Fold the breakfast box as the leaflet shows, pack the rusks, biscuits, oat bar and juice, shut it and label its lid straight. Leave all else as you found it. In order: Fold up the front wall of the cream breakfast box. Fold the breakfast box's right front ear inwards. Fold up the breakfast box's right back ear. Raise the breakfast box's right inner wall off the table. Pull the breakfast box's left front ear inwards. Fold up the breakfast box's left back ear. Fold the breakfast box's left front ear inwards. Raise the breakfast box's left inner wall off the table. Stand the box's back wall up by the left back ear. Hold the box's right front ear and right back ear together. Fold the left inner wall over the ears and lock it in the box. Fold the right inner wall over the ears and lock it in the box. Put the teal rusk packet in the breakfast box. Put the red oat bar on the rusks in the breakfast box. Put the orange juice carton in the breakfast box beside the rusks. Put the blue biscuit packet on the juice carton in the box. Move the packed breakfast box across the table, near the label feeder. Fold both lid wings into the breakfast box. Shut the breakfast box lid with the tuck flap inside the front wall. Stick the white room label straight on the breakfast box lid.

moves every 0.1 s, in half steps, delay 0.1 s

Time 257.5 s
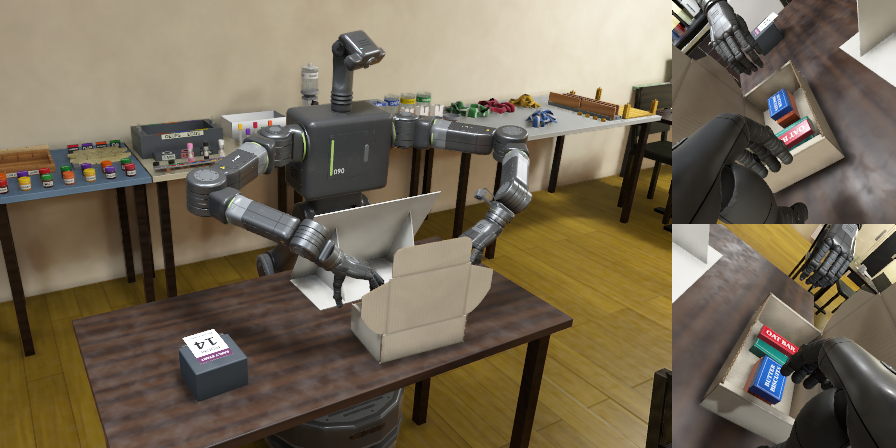C523 R517681575512599505592487537074t515502624i521591625m504591625r488592622l472593608e425624600 L592679613493600496587508549040t515481625i521426626m504426625r487425622l472424609e635618698

hold
R500498502
Re500494500
hold
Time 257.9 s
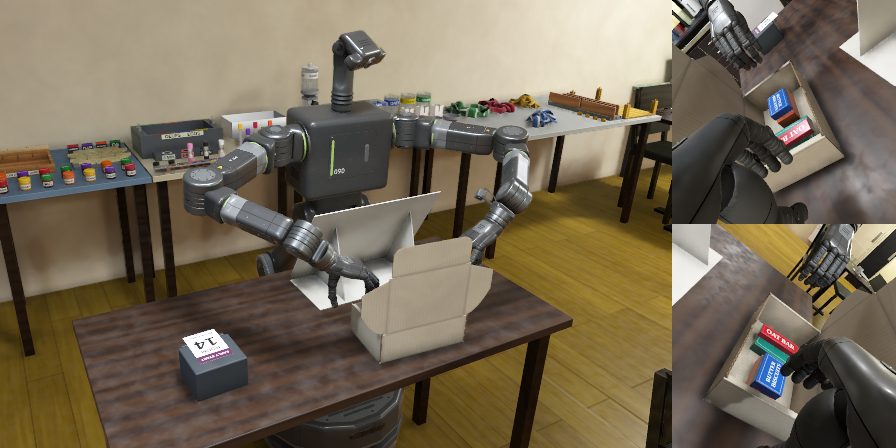C523 R516681574513599505592486537074t515502624i521591625m504591625r488592622l472593608e424625601 L592679613493600496587508549040t515481625i521426626m504426625r487425622l472424609e635618698

hold
hold
hold
R509504502501500498500t500504500i500497500m500497500r500498500l500498501 L492504492499500502500t500496500i500504500m500503500r500504499l500504500
R516510500501498498500t500509500i500492500m500491500r500493500l500493501 L483508482497502505500t500495499i500504499m500501500
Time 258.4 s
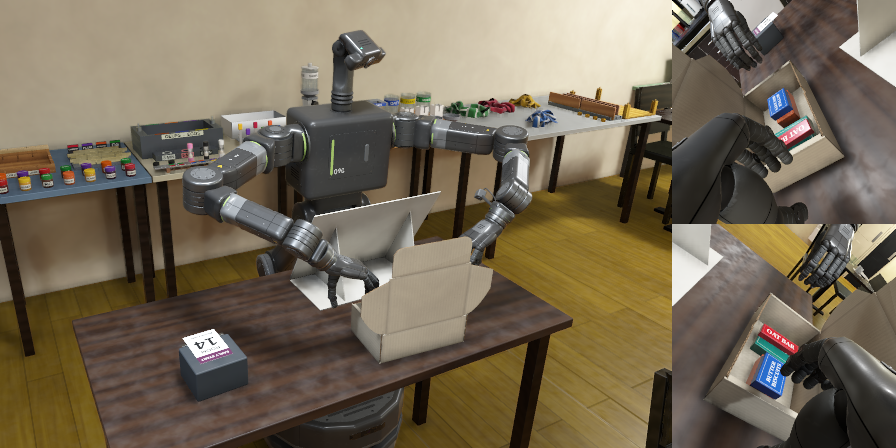C523 R515681574513599505592486537074t515502624i521591625m504591625r488592622l472593608e424624601 L592679613493600496587508549040t515481625i521426626m504426625r487425622l472424609e635618698

R523514500503498495500t500513500i500488500m500488500r500489500l500489501 L475512473498504507500t501484497i500510498m500504499
R525512500501496496500t500512500i500488500m500488500r500489500l500488500 L474512471496504507500t500498500i500503500m500501500r500501500
R525514500502498493500t500511500i500488500m500488500r500488500l500488500 L472514472496504507500t501491498i500506499m500503499
R525514502t500509500i500495500m500495500r500489500l500494500 L473514474495504505500t499506502i500496501m500501501
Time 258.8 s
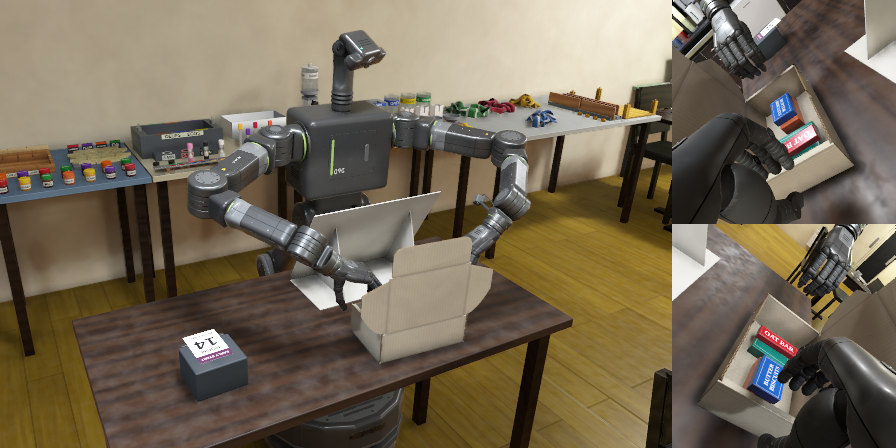C523 R519683574515599507591483538050t515514624i521579625m504579625r488581622l473581609e427626599 L588681608489599495587513547024t516470623i521434625m504429625r487429621l472428609e633622693

R521518501501498496500t500502500i500495500m500495500r500494500l500495500 L472514472495504505500t499505501
R516520500501496496500t500502500i500497500m500497500r500496499 L474514471495504505500
R510524499t500502500m500499500 L477518473498504507500i500499500e479518468
R506524499t501515497i500492498m500496499r500499500 L480520476498504507500t500501500
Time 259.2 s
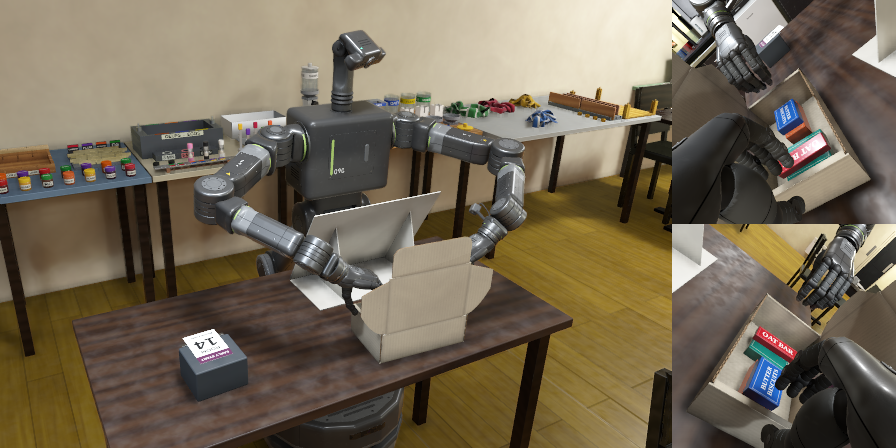C523 R524687574518598508590480539035t515521624i521571625m504572625r488571622l473573609e431629598 L582684602484598492588517544030t515475624i521430626m504430626r487429621l472428609e629626688

R502526500t500502500i500499500m500499500 L485526483
R502524500t501509498i500495499m500496499e510506498 L491532490
R500526502t499494501i500504501m500501501 L497538497
R502524500 L502538500
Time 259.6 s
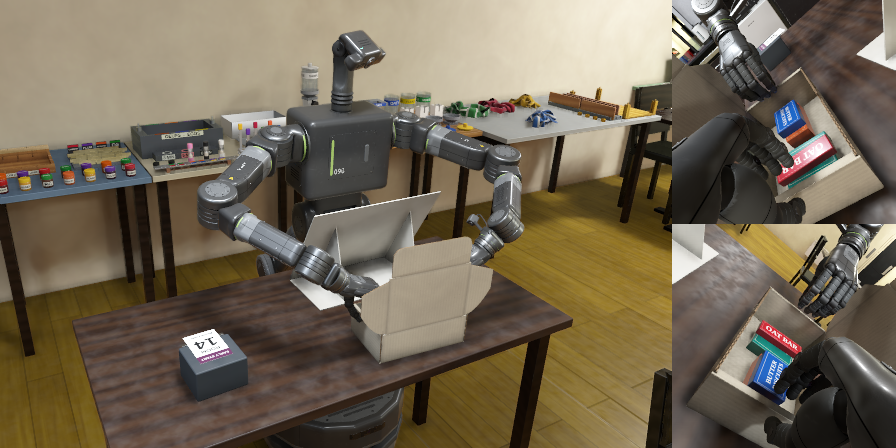C523 R525693573519598509590479539024t515529623i521567625m504569625r488570622l473573609e433632598 L579690598481598492588521542031t515476624i521430625m504430626r487429621l472428609e626630683

R500524502 L502536500
R502520501 L502532500
R500512502 L500520500
hold
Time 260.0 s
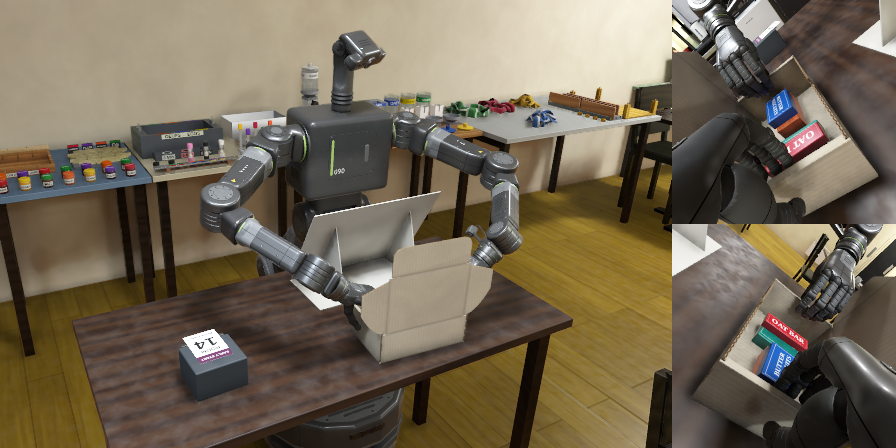C523 R525697573519598508590479539031t515524624i521570625m504570626r488570622l473573609e434634598 L579697598481598492588521542031t515476624i521430625m504430626r487429621l472428609e624635682

hold
hold
R500498502
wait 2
L499496504
hold
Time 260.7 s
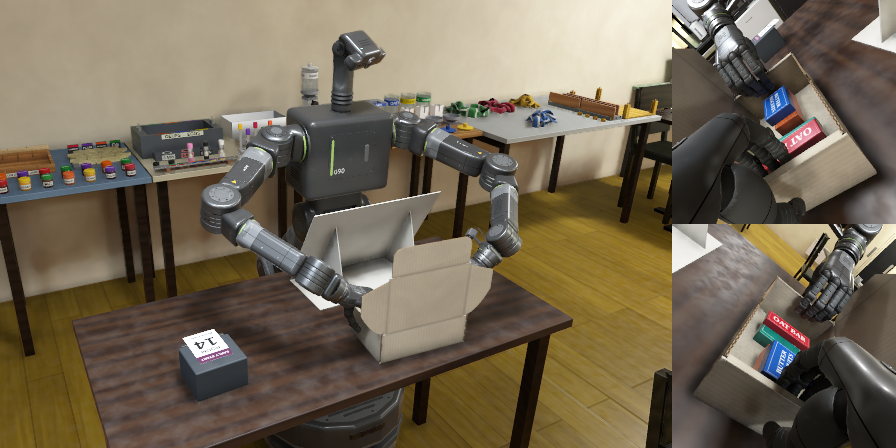C523 R525698573519598508590479539031t515524624i521570625m504570626r488570622l473573609e435634598 L579698597481598491588521543031t515476624i521430625m504430626r487429621l472428609e624636682

hold
hold
Rt500502500i500497500m500496500r500497500l500497500 Lt500497500i500503500m500503500r500502500l501503500
Rt500504500i500495500m500494500r500495500l500495500 Lt500495500i500505500m500506500r500505500l501505500
Rt500504500i500495500m500494500r500495500l500495500 L500498502t500495500i500505500l500505500
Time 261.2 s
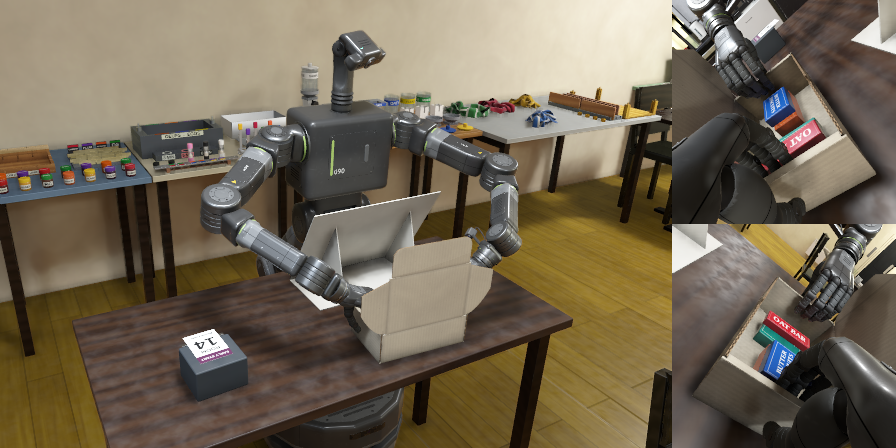C523 R525698573519598508590479539030t515524624i521570625m504569626r488570622l473572609e435634598 L579698598481598491588521542030t515476624i521431625m504431626r487430621l472428609e624635682

Rt500504500i500495500m500494499r500495500l500495500 Lt500495500i500506500m500506500r500505500l500505500
Rt500503501i500495500m500494500r500495500l500495500 Lt500496500i500506500m500506500r500505500l500505500
Rt500503500i500495500m500495500r500495500l500495500 Lt500496500i500506500m500506500r500505500l500505500
Rt500504500i500494500m500495500r500494500l500495500 Lt500496500i500506500m500506500r500505500l500505500
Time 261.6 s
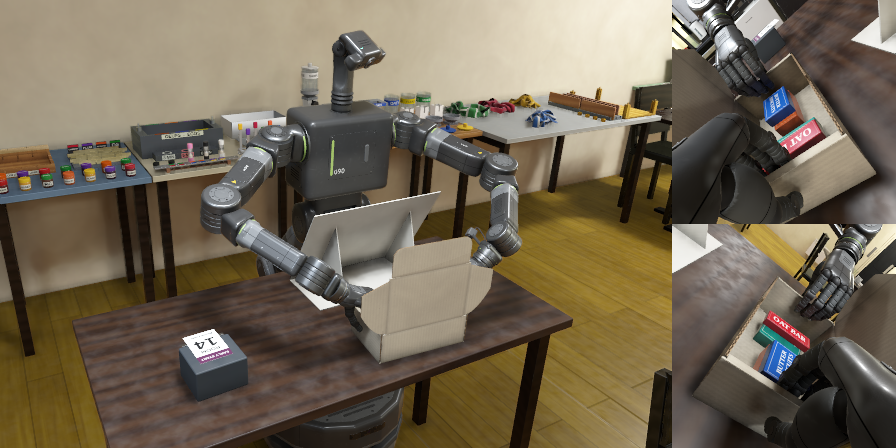C523 R525698573519598508590479539018t515529624i521563626m504561625r488563622l472566609e435634598 L579698598481598491588521543016t515469624i521438626m504439626r487436621l472435609e624635682

Rt500505500i500494500m500499500r500494500l500495500 Lt500495500i500506500m500506500r500505500l500505500
Rt500505500i500494500r500499500l500495500 Lt500495500m500501499r500505500l501500500
Rt500505500i500499500l500501500 Lt500499500i500503499m500502499r500505500l501500500
Rr500501499 Lt501494498i500505498m500504498r500501500l500501500
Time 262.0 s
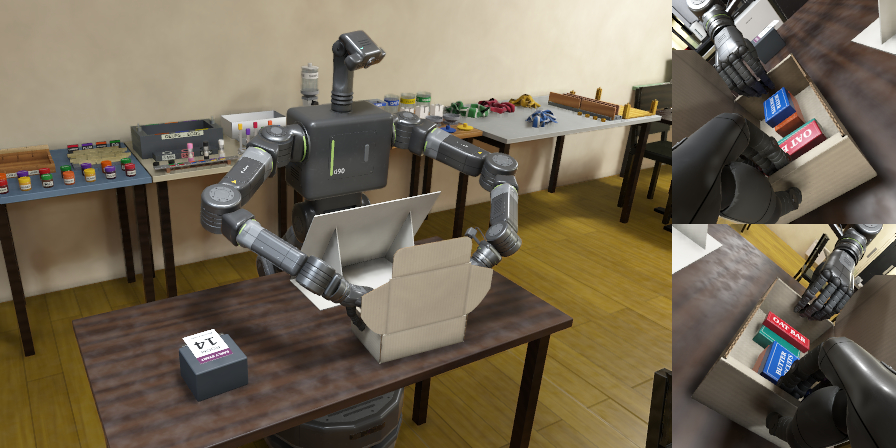C523 R525698573519598508589479540009t515534625i521557626m504559626r488558622l472560609e435634598 L579698598481598491588521542007t515466625i521443626m504443627r487442622l472439609e624635682

Rt501506498i500494498m500497499r500497499l501498500 Lt501488496i499508497m500506498r501503499l500501500
Rt501510496i500490496m500495498l501498500 Lt502483494i499510496m500506497r501503499
Rt501514494i500487495m500494497r500496499 Lt501484494l500501500
Rt501514495i499489496l500497499 Lm501507497r500503499
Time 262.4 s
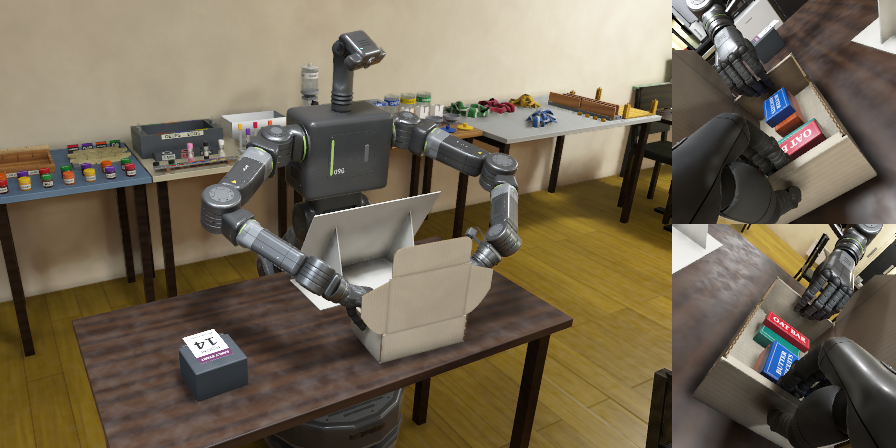C523 R525698573519598508589479540006t515536624i521557626m504558626r487559622l472561610e435634598 L579698598481598491588521542005t515464624i521444626m504444626r488442622l473439609e624635682

hold
Rr501497499 Ll501502499
hold
hold
Lm500506498l500501500
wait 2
R498482500 L502484501
R498466500 L502470501e504480501
R501454498 L504456501e507472502
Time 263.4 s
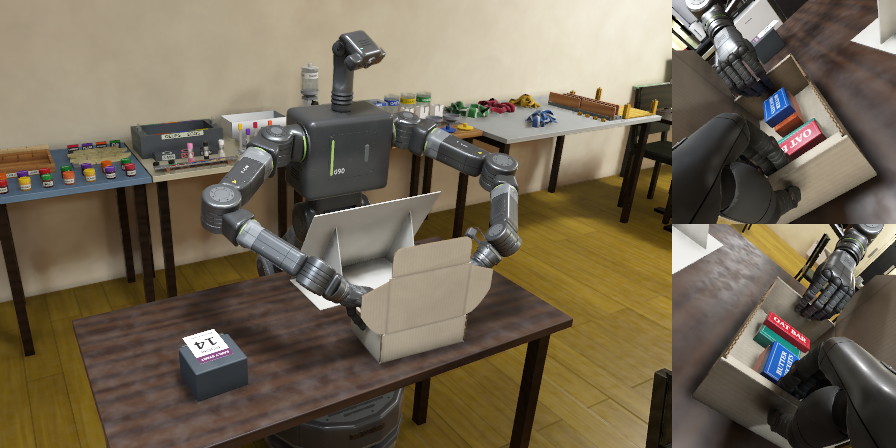C523 R525698573519598509589480540005t515536624i521556626m504557625r488558622l472560609e435634598 L579698598481598492588521542005t515464624i521444626m504444626r487443622l472440609e624635682

R505452495 L506456500e506474500
R512450489500500500500 L511454495r501504498
R520448481500498500500 L518452489500496500500
R526446473 L524448481
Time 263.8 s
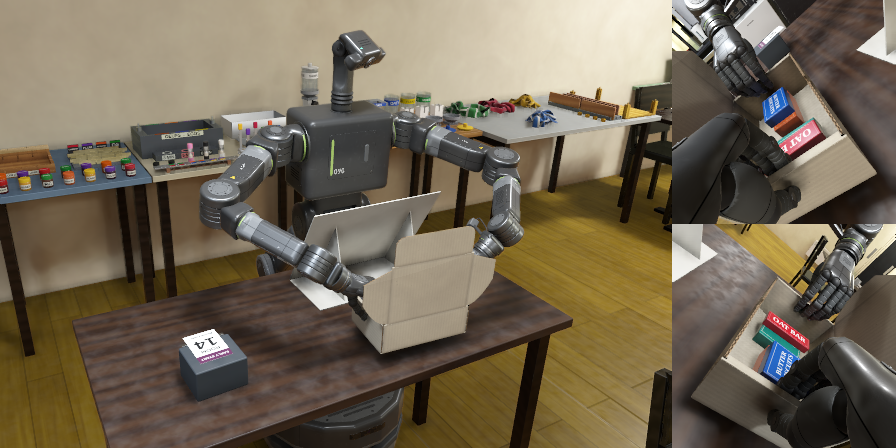C523 R526690572518598509589480540005t515536624i521556626m504557625r488558622l472560609e435631597 L579690597481598491588520542005t515464624i521444626m504444626r487443622l473440609e625630682

R529450470500496498500 L528450479498494500500
R529450468t502514495m501497499e544482487 L528450479498494500500r500502499
R531452469500496500500e550478487 L528452479500494500500
R531450469498496500500e551476489 L530450478500494500500
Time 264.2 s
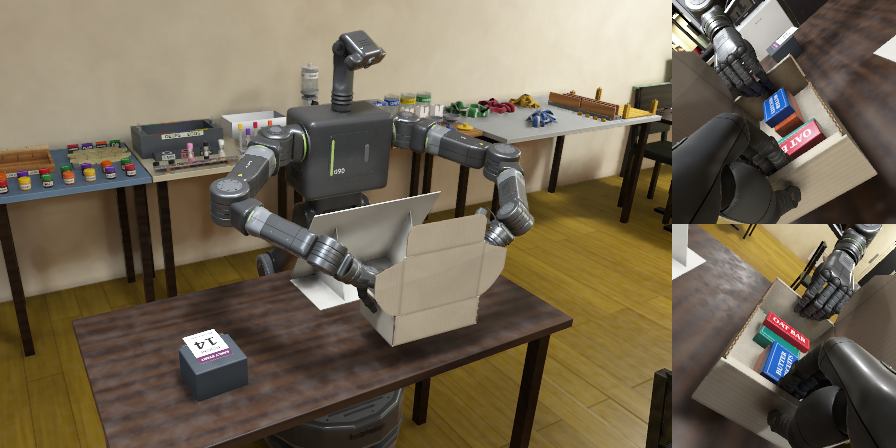C523 R531681566519598509588479543005t515536624i521556626m504557625r488558622l472560609e442628595 L584681593482598490587521545005t515464624i521445625m504444626r488443622l473440609e625627681

R529452470 L527452477
R528454470500498500500 L526454479500496500500
R524458473500498500500 L524456481500496500500
R514472484 L516472490500496500500
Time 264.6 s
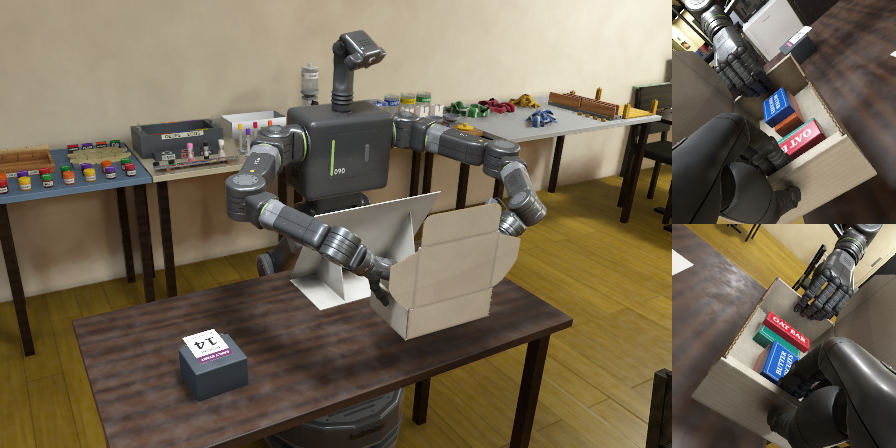C523 R537672560518598510587480545005t515536624i521556626m505557625r488558622l472560609e452624593 L589672588482598490586521547005t515464624i521445625m504444626r488442622l473440609e623623678

hold
hold
hold
R499498502 L501496504 B499499500
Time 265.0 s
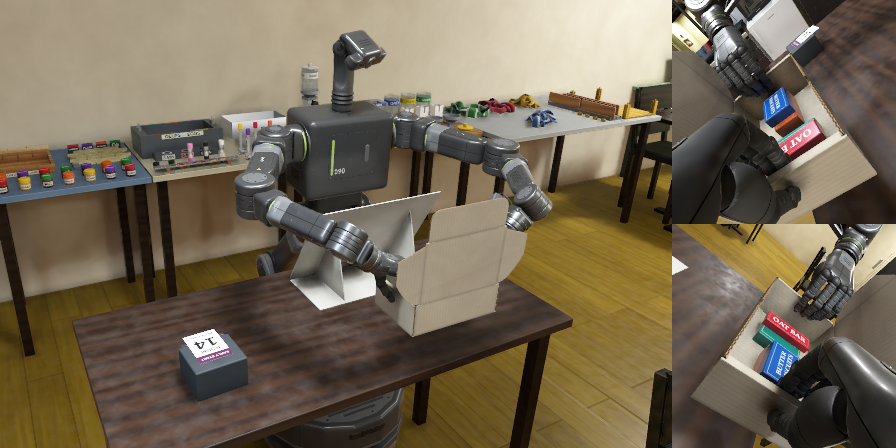C523 R540669558518598510587480546005t515536624i521556626m505557625r488558622l472560609e457623592 L591669586482598490585521548005t515464624i521445625m504444626r488442622l473440609e622621677

B497495500
B494489500
R495496503500500498500 L497496503 B490483501
B487477501
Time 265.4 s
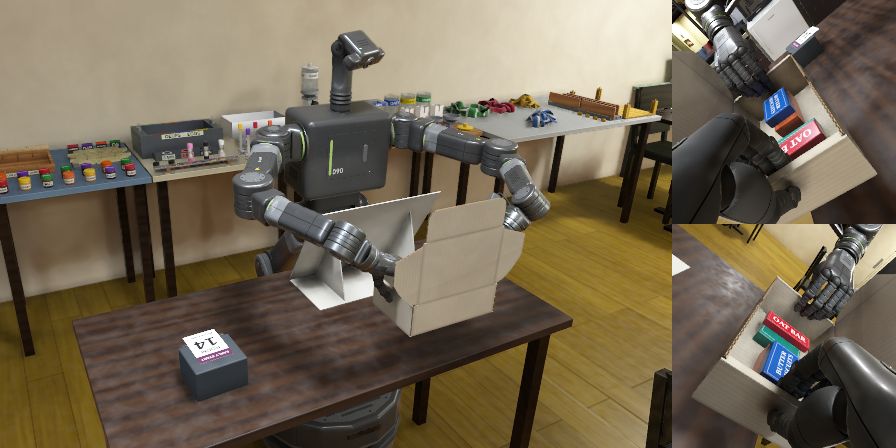C523 R537669558517598510587480546005t515536624i521556626m505557625r488558622l472560609e454623592 L589669586482598490585521548005t515464624i521445625m504444626r488442622l473440609e620621677

B483471501
B481466500
B477461501
B475456501
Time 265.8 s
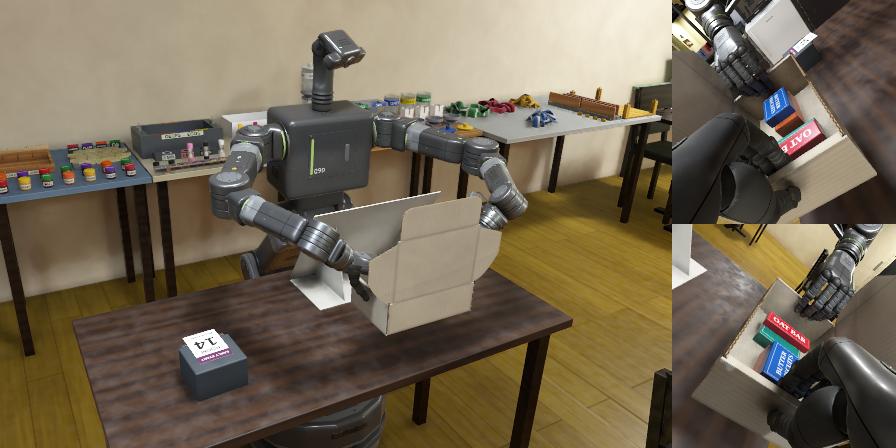C523 R523669558518598510586479546005t515536624i521556626m505557625r488558622l472560609e441623592 L574669587482598490585521548005t515464624i521445625m504444626r488442622l473440609e607621677

R496498501 B472451501
B470448501
B468444501
B467442501
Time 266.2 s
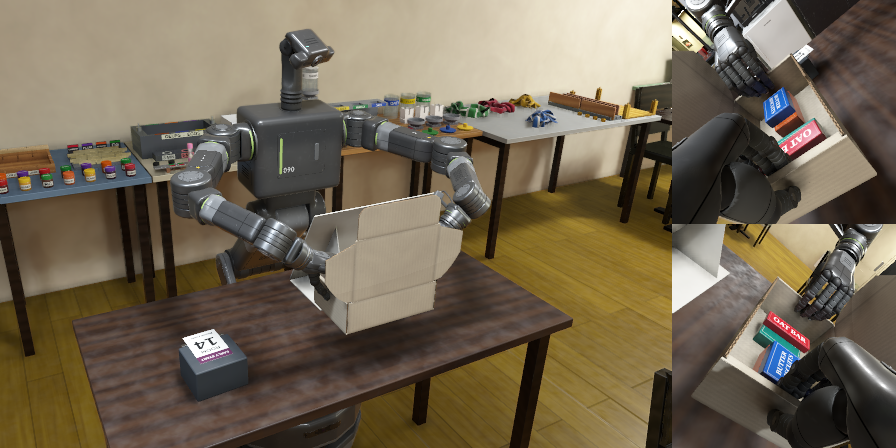C523 R500669559518598510586479547005t515536624i521556626m505557625r488558622l472560609e419623593 L551669587482598490585521549005t515464624i521445625m504444626r488442622l473440609e584621678

B465438501
B464438502
Lt502485495i499508497r500503498l501501500 B463435502
B462434502
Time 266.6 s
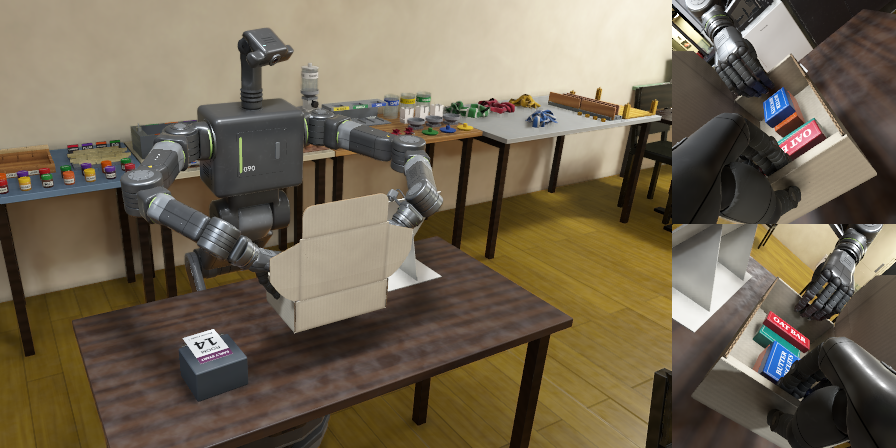C523 R471669559518598510586479547005t515536624i521556626m505557625r488558622l472560609e390623593 L522669588482598490585521549005t515464624i521445625m504444626r488442622l473440609e556621679

B461433501
B461434501
B462435501
B463435502
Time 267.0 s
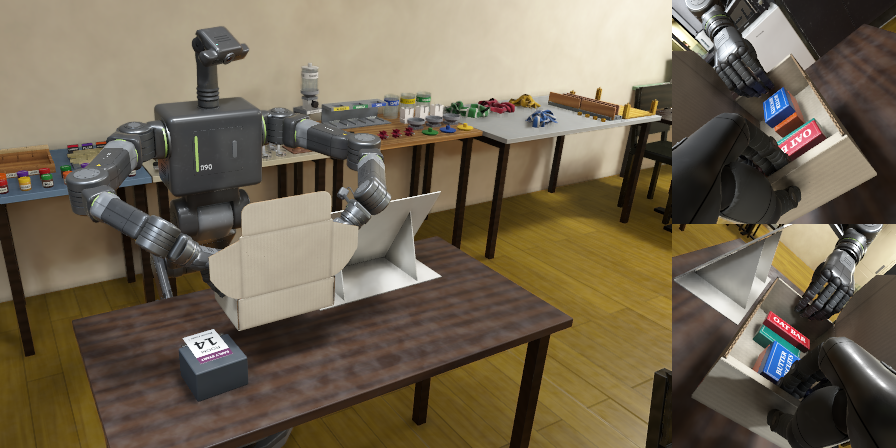C523 R439669560518598510586479547005t515536624i521556626m505557625r488558622l472560609e359623593 L490669589482598490585521549005t515464624i520445625m504444626r487442621l473440609e524621680

B465438502
B465439501
B467443501
B469446501
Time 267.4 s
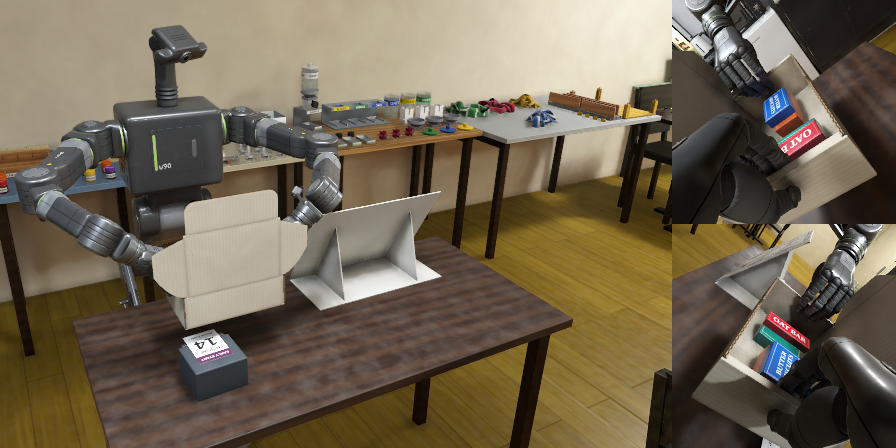C523 R410669560518598510585479548005t515536624i521556626m505557625r488558622l472560609e330623593 L461669589482598490584520550005t515464624i520445625m504444626r487442621l473440609e494621680

B471450501
Lr500502499l500502499 B474454501
B476458501
B479463501
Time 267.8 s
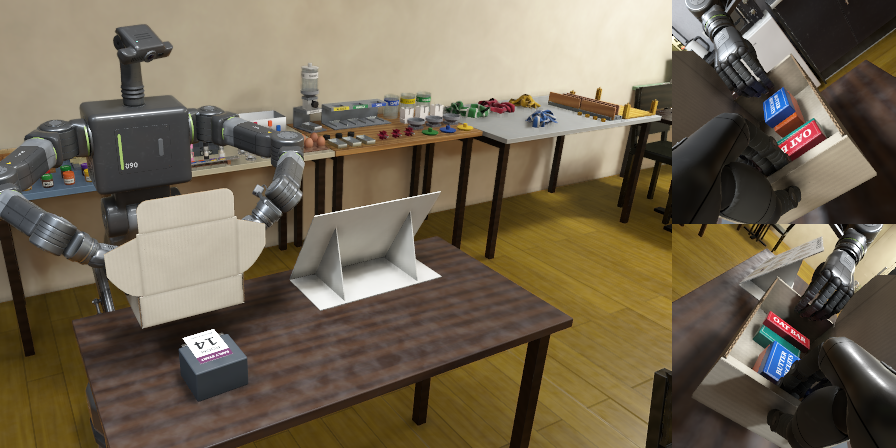C523 R387669560518598510585479548005t515536624i521556626m505557625r488558622l472560609e305623593 L437669589482598490584520550005t515464624i520445625m504444626r487442621l473440609e469621680

B482468501
B485474501
B488480500
B491485500
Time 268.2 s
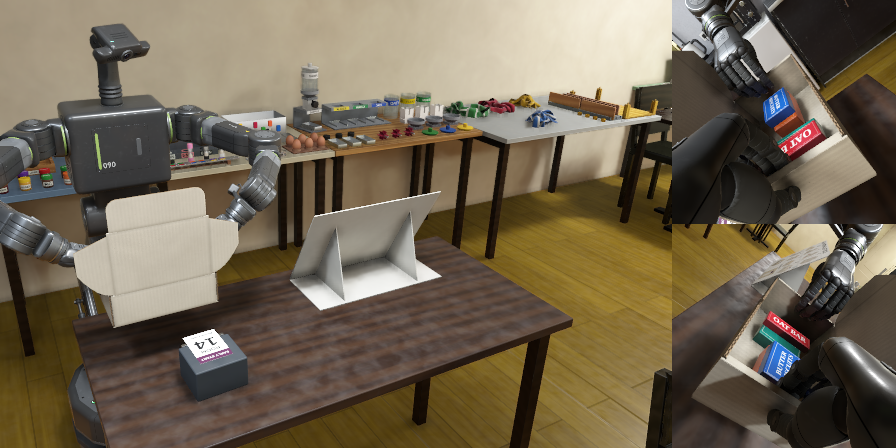C523 R372669560518598510585479548005t515536624i521556626m505557625r488558622l472560609e290623592 L423669589482598490584520550005t515464624i520445625m504444626r487442621l473440609e453621681

B495491500
Lt501485495r501502499l500501500
hold
hold
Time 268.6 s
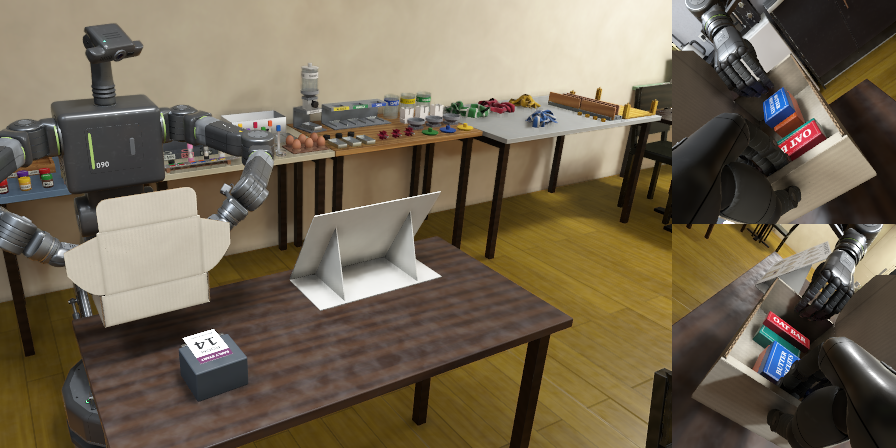C523 R369669560518598510585479548005t515536624i521556626m505557625r488558622l472560609e285623592 L419669589482598490584520550005t515464624i520444625m504444626r487442621l472440609e448621681

hold
hold
hold
hold
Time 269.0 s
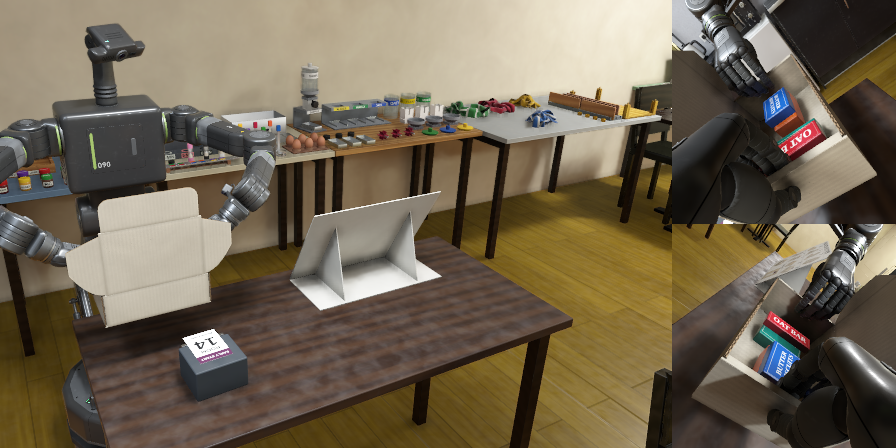C523 R369669560518598510585479548005t515536624i521556626m505557625r488558622l472560609e285623592 L420669589482598490584521550005t515464624i520445625m504444626r488442621l472440609e449621681

hold
R501518504500500500500 L501518504500500500500
R501538504 L501538504
R501554504 L501554504
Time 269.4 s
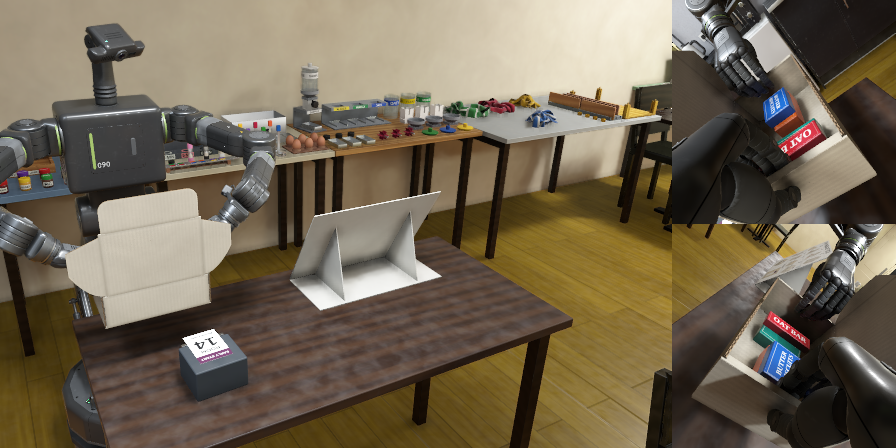C523 R369671560518598510585479548005t515536624i521556626m505557625r488558622l472560609e285623593 L420671590482598490584520550005t515464624i520445625m504444626r488442621l472440609e448622681

R503554503 L503554503
R503554503 L501556504
R501556504 L501558504
R501556504e516524504 L501556504e488528493
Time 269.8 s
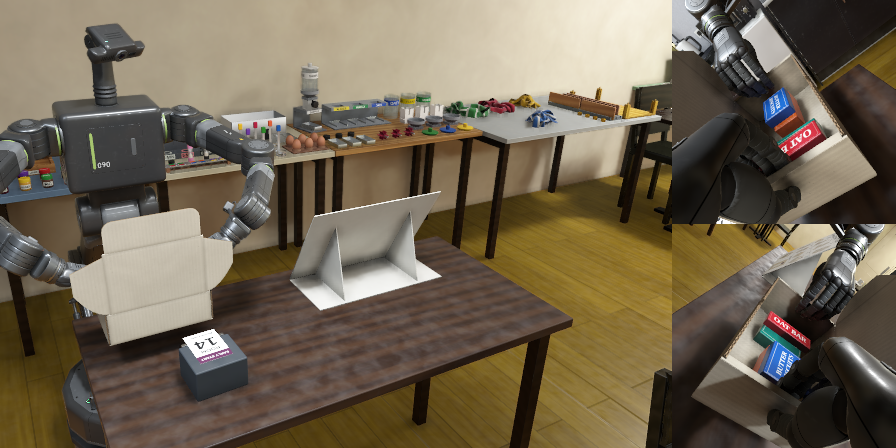C523 R370683560518598510585479548005t515536624i521556626m505557625r488558622l472560609e287629593 L420683590482598490584520550005t515464624i520445625m504444626r488442621l472440609e447628680

R501554504 L503554503e488526493
R503544503 L503544503e488522493
R501536504 L501538504e488522495
R499524502 L501526504
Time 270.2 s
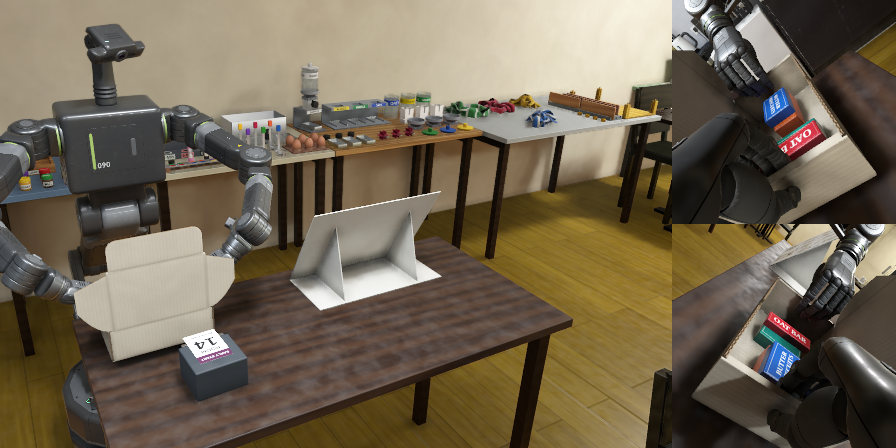C523 R370694561518598510585479548005t515536624i521556626m505557625r488558622l472560609e289634594 L421693590482598490584520550005t515464624i520445625m504444626r488442621l472440609e445634679

R499518504 L499520504
R499514502 L499514502
R499514502r499498500l501497499 L500512502
L500508502i500507498r500501500
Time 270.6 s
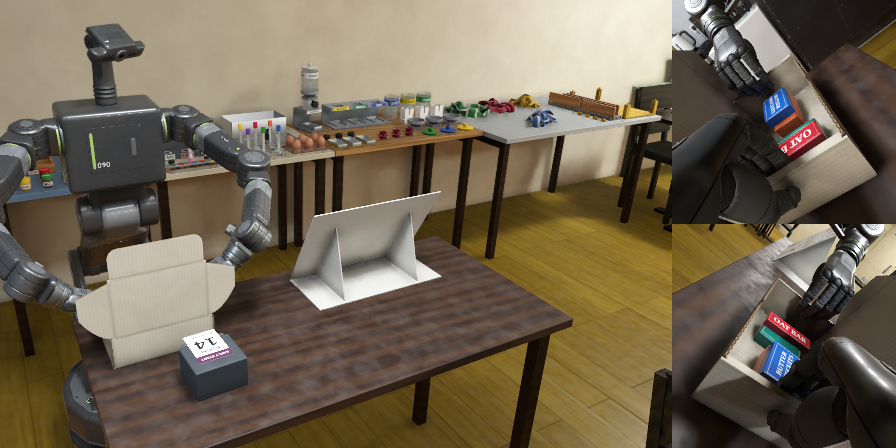C523 R370698561518598510585479548005t515536624i521556626m505557625r488558622l472560609e291637595 L421698590482598490584520550005t515464624i520445625m504444626r488442621l472440609e444636679

R500500502
hold
Rr501497499l501498500
hold
Rt501507498i500495499m500499500r500499500l500499500 Lt501492498i500504499m500503499
Rt499500500i500499500m500499500r499500500l500500499 Lt499500500i499500500m500501500r500499500l499500500
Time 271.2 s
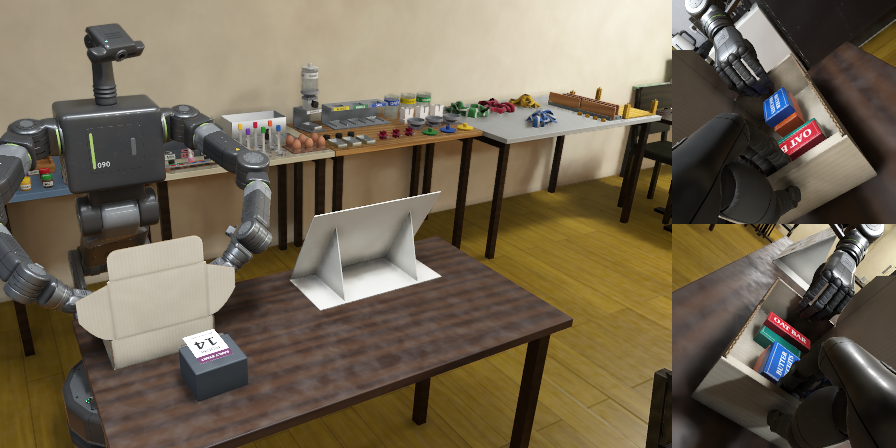C523 R370698561518598510585479548006t515535624i521556626m505557625r487557622l472559609e291637595 L421698590482598490584521550006t515465624i521444626m504444626r488442621l472440609e443637678

Rt500499500i500501500m500501500r499501500l500501500 L499500502t500501500i500499500m500499500l500499500
Rt500499500i500502500m500502500r500502500l500502500 Lt500501500i500498500m500498500r500498500l500498500
Rt500498500i500502500m500503500r500503500l500503500 Lt500502500i500498500m500497500r500497500l500497500
Rt500497500i500503500m500503500r500503500l500503500 Lt500503500i500497500m500497500r500497500l500497500
R499484502t500491500i500510499m500508500r500509499l500508500 L499484502t500508499i500491499m500491499r500492500l500492500
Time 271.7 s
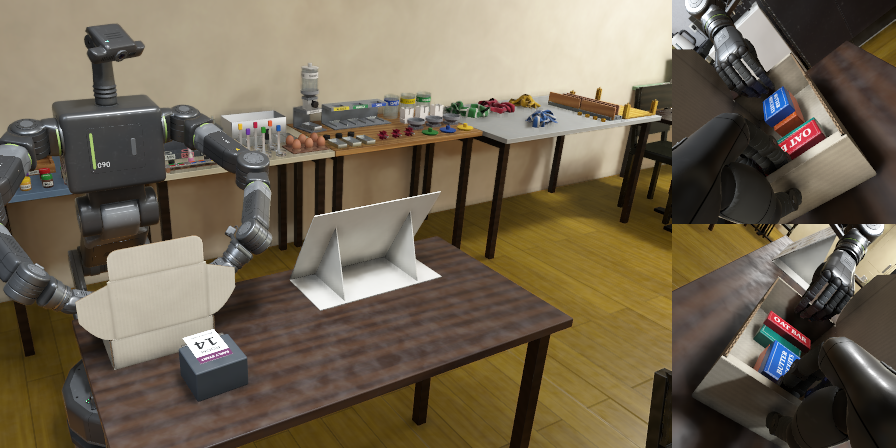C523 R370699561518598510585479548011t515533624i521558626m504559625r487560622l473562609e291638595 L421699590482598490584520550010t515467624i521442626m504441627r488439621l472437609e443637678

R499460502t500493500m500508500r501508499 L499462504t500508500i500490499m500491499r500492500
R496438501502504500500 L503440505500496502500t500505500i500493500r500495500
R490432501506510500500t500499500i500502500l500502500 L506432509503490505500
R483440496514520498500 L514438513505482513500e525472525
